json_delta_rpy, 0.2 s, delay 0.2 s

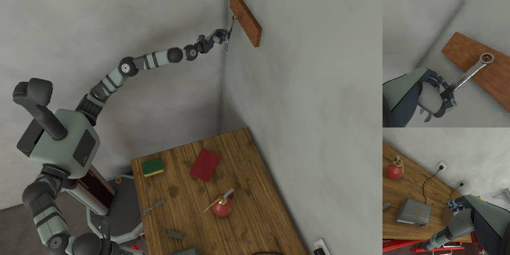R 569 -394 1391, 0 0 -100, 100 0 0, 81, tips 13 -10 103, 18 89 104, 3 90 105, -11 90 102. L 702 565 1489, 99 15 0, 15 -99 0, 4, tips 15 -26 91, 16 -47 90, 6 -38 53, -9 -34 48. Camera 810 -449 2327, -17 51 -84, 97 23 -6

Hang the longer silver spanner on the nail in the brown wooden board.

{"right": {"position": {"x": -0.3, "y": 0.0, "z": 0.2}}, "left": {"position": {"x": 4.1, "y": 2.3, "z": -2.5}, "grip": 0.00}}
